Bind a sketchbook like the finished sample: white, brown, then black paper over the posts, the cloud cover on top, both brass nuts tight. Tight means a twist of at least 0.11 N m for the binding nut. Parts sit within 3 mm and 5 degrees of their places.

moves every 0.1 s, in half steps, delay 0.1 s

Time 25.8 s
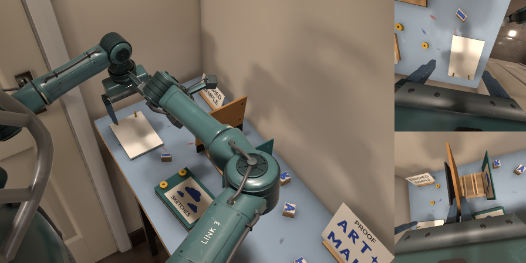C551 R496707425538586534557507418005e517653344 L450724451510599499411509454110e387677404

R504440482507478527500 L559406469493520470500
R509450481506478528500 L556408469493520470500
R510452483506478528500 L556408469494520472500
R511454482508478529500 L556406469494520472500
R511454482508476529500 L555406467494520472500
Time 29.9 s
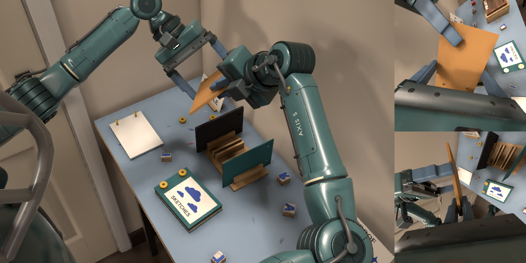C551 R502664409445571544564569468016e543655316 L503672421563571467424564491102e411661399

hold
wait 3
R506492495
R515480487500500500503
R526470481500504497507 L491508504501498502500
R531468478499508491500 L477522512501492509500
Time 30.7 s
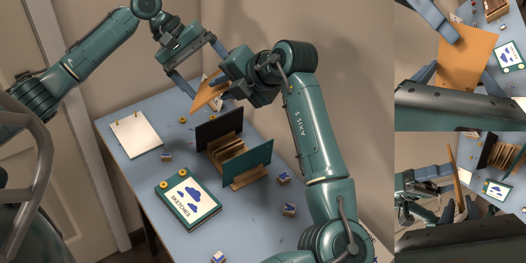C551 R503663408445571544564569468028e543654315 L503672421563571467424564491102e411661399

R519492491495512484500 L456540522503488518500
R493532515494518478500e498480504 L439554532504484526500
R475562530493522473500e489488523 L428566537505480531500
R469570535493524470500 L424568538505478531500e451520518
R469570535493524470500 L425568537505478531500
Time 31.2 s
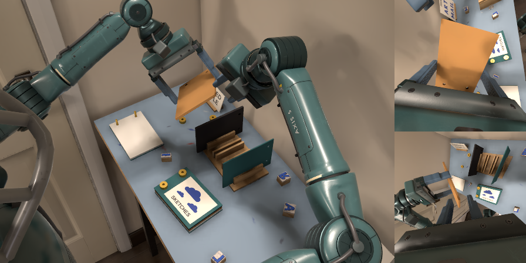C551 R505665408463580547569557457033e544649315 L491683428553582477415550484102e403666402

R469566535493524470500 L425564537507478530500
R469570535492524471500 L424566535505478531500
R469568535492524471500 L425566537505480531500
R470568534493524470500 L425564537505480531500
R469566532493522470500 L424566535505478531500
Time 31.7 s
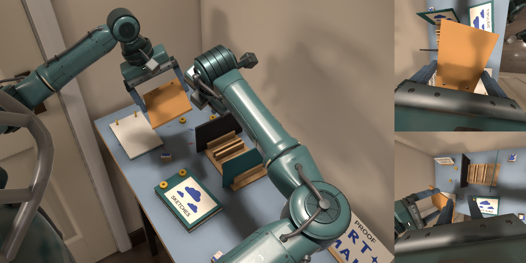C551 R497684417496589546570535438033e535648328 L471701437532594490409527468102e393671405

R469568532494522472500 L423566534505478531500
R469568532493524473500 L424566535505480531500
R471568531492524471500 L435572530504482526500
R468564531492524471500 L452578522505486521500
R470558527494520475500 L469582512504492512500
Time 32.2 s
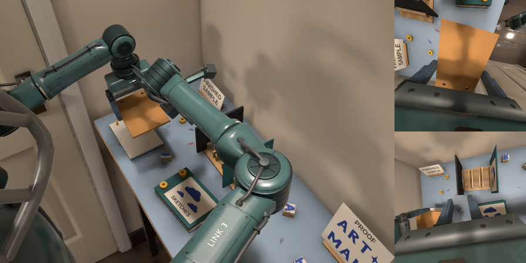C551 R489702426529588537562513422033e517651345 L452719446506600498412505452102e387675405

R475546520496516478500 L485582506502496506500
R487528512498510487500 L496574501
R494512505498504494500 L502558499
L500538500
hold
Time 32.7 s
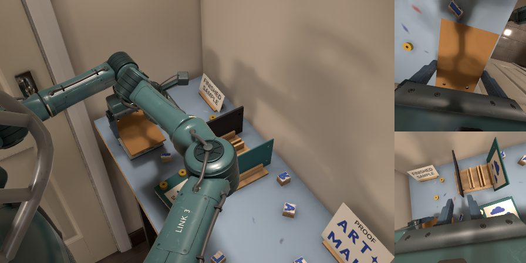C551 R484712431547583529552500415033e500655353 L447739448500600500414500448102e388682402

hold
hold
hold
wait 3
R508512504500500500497 L492500513
R517528510500500500490 L486502525498500501500
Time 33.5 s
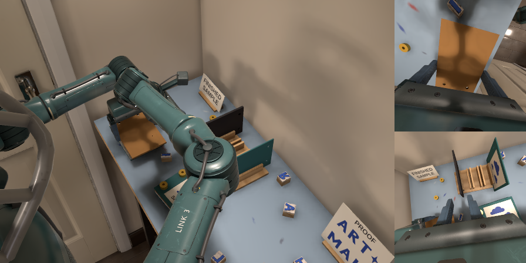C551 R484712431547583529553500415033e500655353 L447741448500600500414500448102e388683402

R526546516 L486502528
R532558521500500500495 L489500523
R534558520 L493500515501498502500
R530552518500500497500 L496504505
R525542514 L500508500
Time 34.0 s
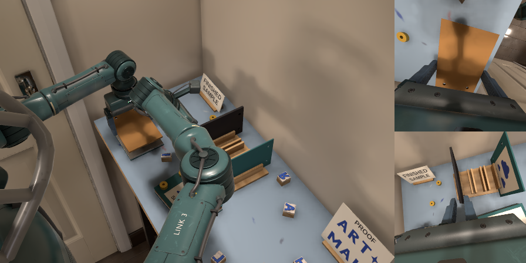C551 R491723435547583529552500415018e498662353 L444741454499600499415499448102e391680402

R521536512 L500510500
R512522506 L501508502
R504508502500500500497 L501506502
L499504498
hold
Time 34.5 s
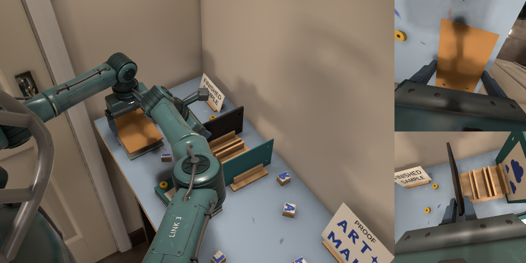C551 R495731438548583529552500415018e494666353 L444743454499600500415499448102e392681402

L499502498
L502504499
L502504499
L500506500
L498514501
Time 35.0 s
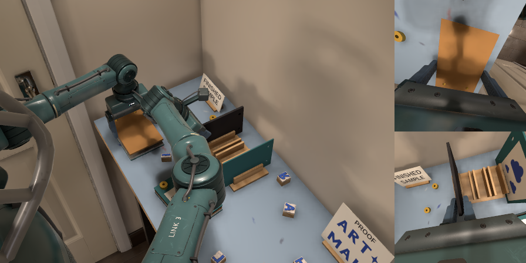C551 R495731438548583529552500415015e494666353 L444744454499600500415499448102e392681402

L500520500
L500516500
hold
hold
R500500500500500500485 L500500500500500500510
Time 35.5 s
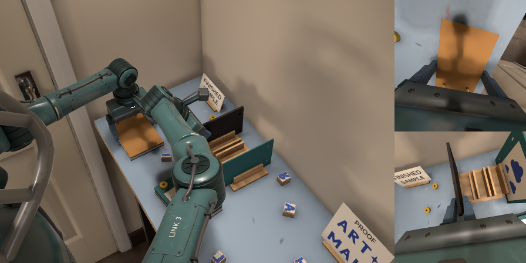C551 R495731438548583529552500415015e494666353 L444747454499600500415499448102e393682401

hold
hold
hold
hold
hold
R500496500 L500496500
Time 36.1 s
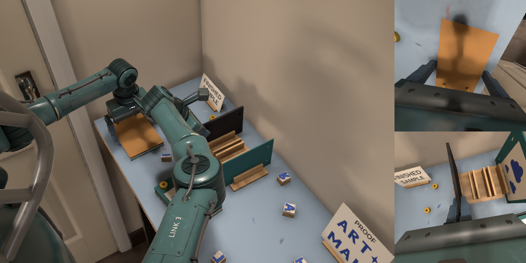C551 R495731438548583529552500415005e494666353 L444748454499600500415499448110e393682401

R498482501 L500480500
R498464501501500502500 L500460500
R494440499502498503500 L503436500499502498500
R488420494502496506500 L509418496499504496500
R476406490503492510500 L525408487498508487500e479474515
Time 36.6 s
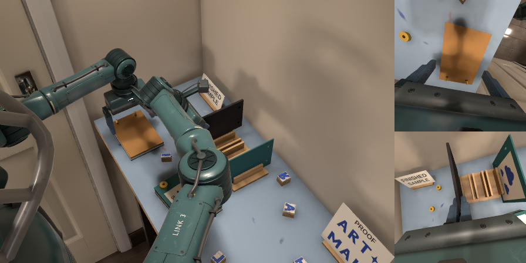C551 R494721437546583530553501415005e497662353 L445738454500600499414500449110e390680402

R471404484503488515500 L539406479496514481500e482472513
R478410479504484519500 L549408472494518475500
R493420473506480525500 L555408470494518472500
R505434469507478527500 L556408469494518472500
R514446468508476529500 L558408470494520472500
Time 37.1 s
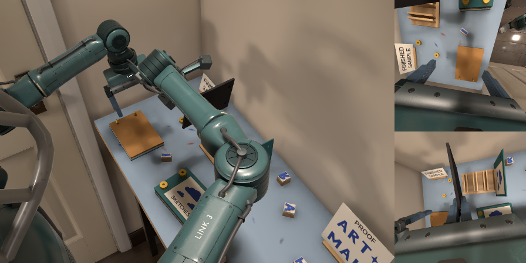C551 R490698432527588539563514423005e512650348 L456713447520598495410516460110e387674406

R519452469508476529500 L556410469494520472500
R520452470506478528500 L556408469494520472500
R519452469506478528500 L555408467494520472500
R518452467507478530500 L556406469494520472500
R518452467508478529500 L555408467494520472500
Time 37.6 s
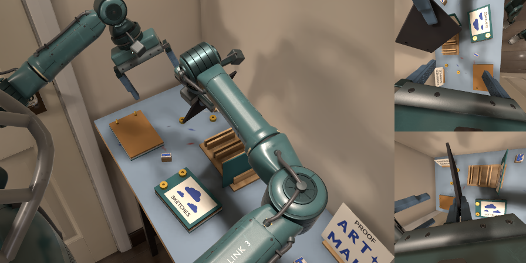C551 R494685423495588546571536439005e530649334 L471689439542589484411537475110e391668406

R518452467507478527500 L555406467494520472500
R518450467506476528500 L554406468496520471500
R518450467507476530500 L554410468494518472500
R520450466508478529500 L560432464494516475500
R520452466507478527500 L565458463496514478500
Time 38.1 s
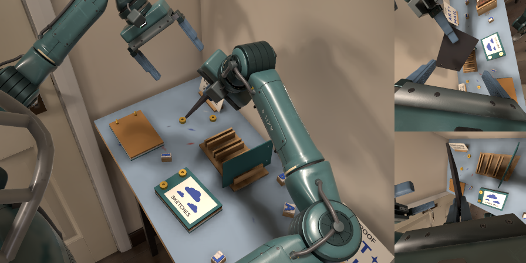C551 R499672414462580547569558457005e540652321 L485664431559575471420558488110e400658405

R516458471505482524500 L553494471498508487500
R510470480503486518500 L536518481
R505484489 L517520493
R500494497501498502500
hold
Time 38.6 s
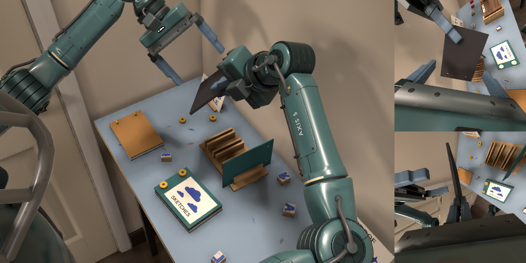C551 R502664409445571544564569467005e543655316 L496664425563570467424564491110e407658402

R500500500 L500500500
hold
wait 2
L508510494
L517520490
L527528486
